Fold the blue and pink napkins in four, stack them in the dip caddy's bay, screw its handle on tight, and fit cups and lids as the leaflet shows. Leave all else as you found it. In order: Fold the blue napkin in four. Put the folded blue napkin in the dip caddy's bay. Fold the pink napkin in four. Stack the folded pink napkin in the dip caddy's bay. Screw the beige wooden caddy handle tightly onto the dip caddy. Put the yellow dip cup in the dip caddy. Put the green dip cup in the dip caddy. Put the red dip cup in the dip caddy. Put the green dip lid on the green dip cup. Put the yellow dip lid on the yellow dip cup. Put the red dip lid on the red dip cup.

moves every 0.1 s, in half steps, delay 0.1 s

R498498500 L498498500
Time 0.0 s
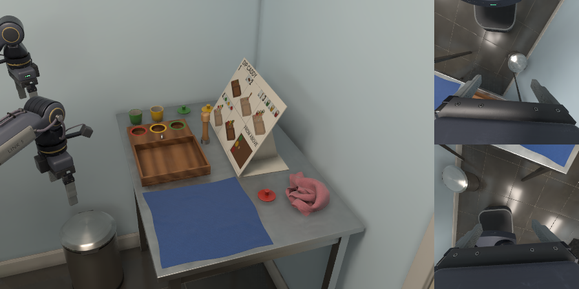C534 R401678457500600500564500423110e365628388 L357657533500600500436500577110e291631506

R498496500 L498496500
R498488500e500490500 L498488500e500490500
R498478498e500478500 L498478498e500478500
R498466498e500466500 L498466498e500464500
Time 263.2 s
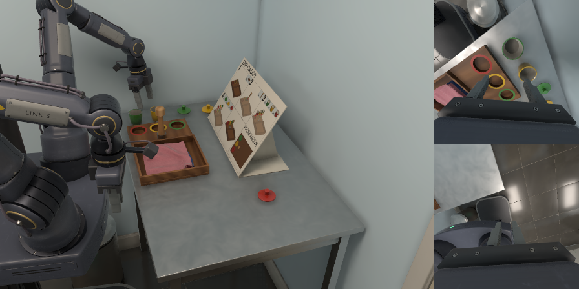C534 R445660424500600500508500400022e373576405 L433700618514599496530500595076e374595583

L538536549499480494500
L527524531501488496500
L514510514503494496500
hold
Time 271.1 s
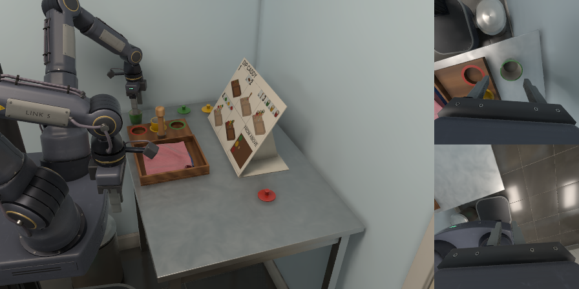C534 R445660424500600500508500400022e373576405 L421708621502600500503500600076e377596584

hold
hold
hold
L500498498
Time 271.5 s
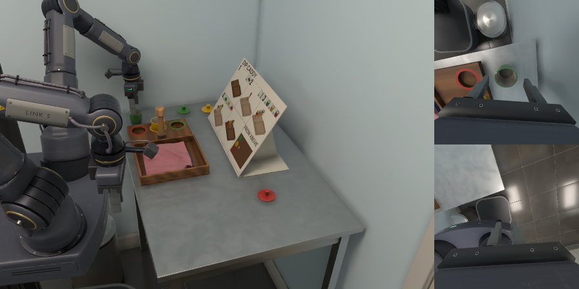C534 R445660424500600500508500400022e373576405 L419709623500600500498500600076e376597585

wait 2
L498506498
L500516498
L500530498
L500538498
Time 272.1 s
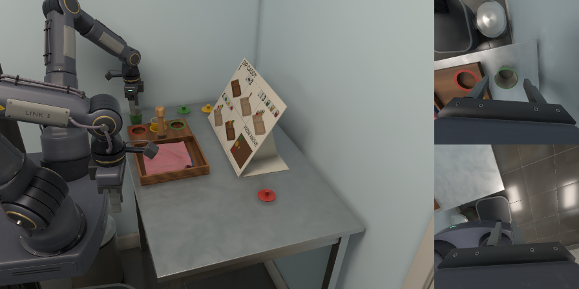C534 R445660424500600500508500400022e373576405 L419712623500600500498500600076e376598585

L500534498
L499524496
L500510498502500500500
hold
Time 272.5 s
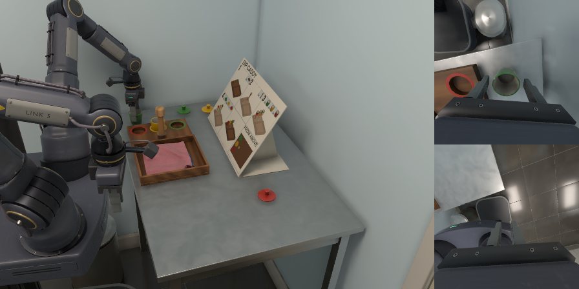C534 R445660424500600500508500400022e373576405 L419718623500600500498500600076e378602589

hold
L498498498
hold
hold
L498498498500500500472
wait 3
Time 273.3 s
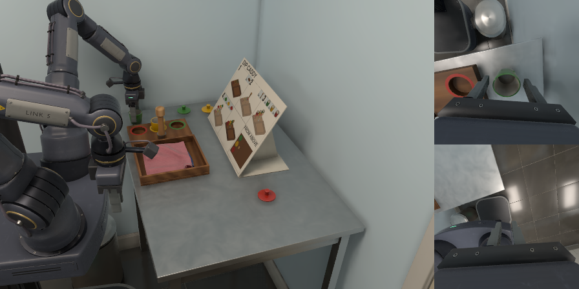C534 R445660424500600500508500400022e373576405 L419718623500600501498499600076e378602589

hold
hold
L502496500
L515488507500500500492
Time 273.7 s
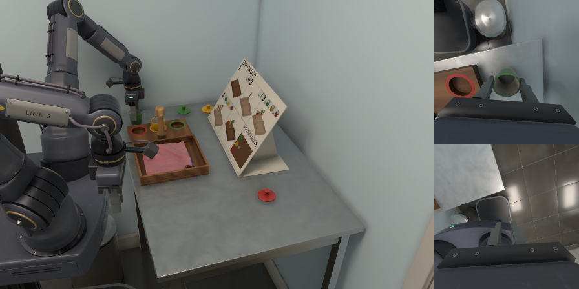C534 R445660424500600500508500400022e373576405 L419718623500600501498499600054e378602589

L532476516500498500500
L558458528500496500500
L583444536500494500500
L608442530500494500500e546520516
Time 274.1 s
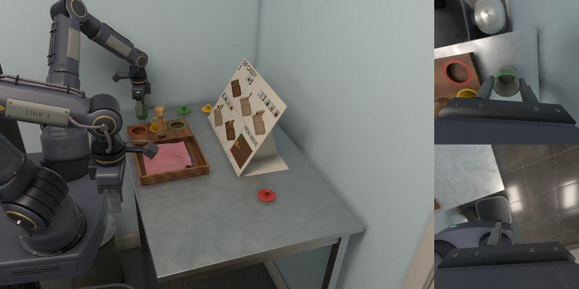C534 R445660424500600500508500400022e373576405 L427712628500600500496500600054e380602589

L618454512500492500500
L614470473500492500500
L604484436500494498500
L580500408500494498500
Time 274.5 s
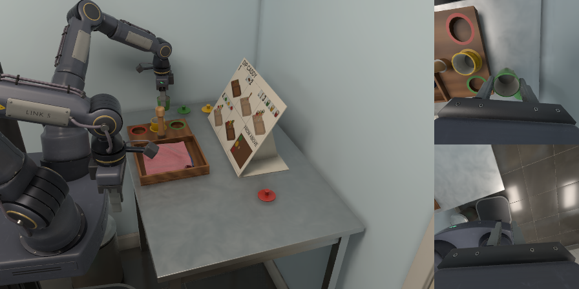C534 R445660424500600500508500400022e373576405 L451704627499600500491500600054e392606592

L557510402500494500500
L538514419500496500500
L523514445
L509508473
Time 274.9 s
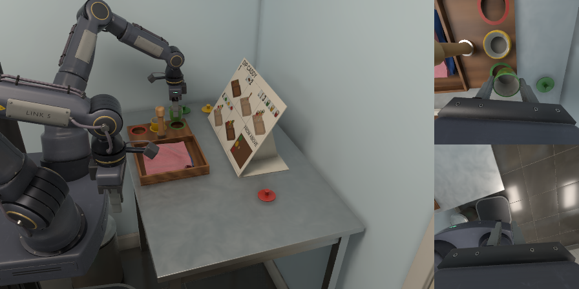C534 R445660424500600500508500400022e373576405 L462707610499600500488500599054e400604589

hold
hold
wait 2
L498504498e497508506
L498510498
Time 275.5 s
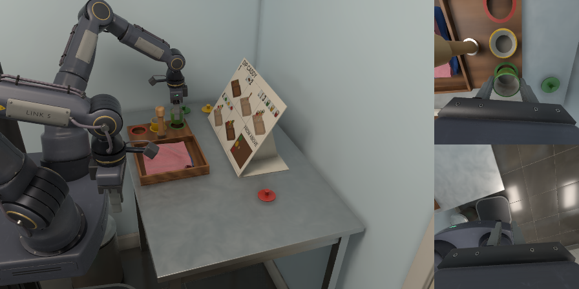C534 R445660424500600500508500400022e373576405 L463708608500600500488500599054e401604589

L498522498
L500530498
L500528498
L498520498500498500510
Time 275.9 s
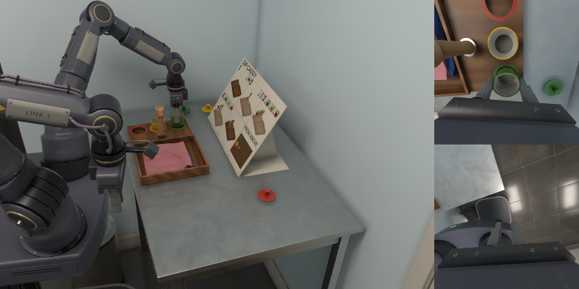C534 R445660424500600500508500400022e373576405 L463712608500600500488500599054e402607591

L498510498
L498502498
hold
hold
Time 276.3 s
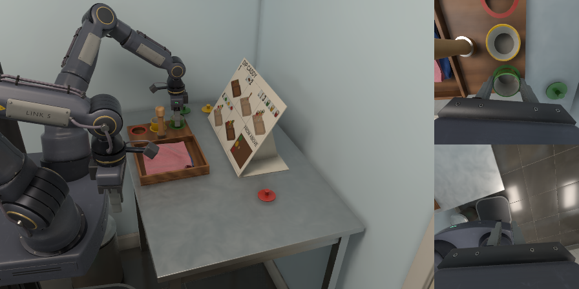C534 R445660424500600500508500400022e373576405 L463715608499600500487500599061e403609591

hold
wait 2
L500486498
L502472500502500498512
L508454512503496492500
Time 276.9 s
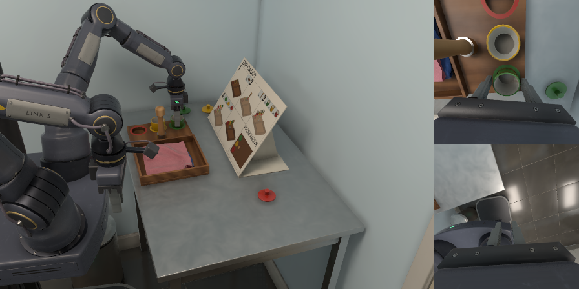C534 R445660424500600500508500400022e373576405 L463714608500600500487500599064e403608591

L514444527504494487500
L525446555504490474500
L537456581506486464500
L547472605510484455500e464522522
